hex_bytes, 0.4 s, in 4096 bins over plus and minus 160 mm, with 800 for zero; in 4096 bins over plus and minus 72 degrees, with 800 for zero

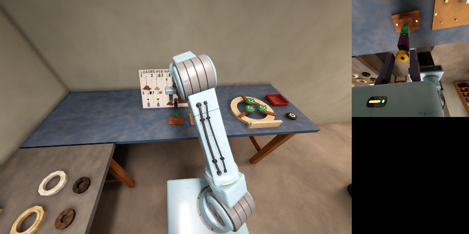R 16 473 581, 0 100 -1, 99 0 13, 34. Camera 1508, 0 74 67, 100 0 0

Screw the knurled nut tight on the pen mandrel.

8927B78028067FC29485A
